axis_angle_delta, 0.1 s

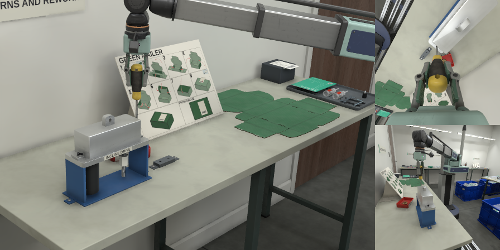R 615 -634 1074, 0 0 -100, 70 -72 0, 31. Camera 1678 520 1581, -69 -62 -38, -68 73 5

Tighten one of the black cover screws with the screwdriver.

position: 0.4 0.0 0.0; rotation: 0.00 0.00 1.00 39.0; gripper: 2.7
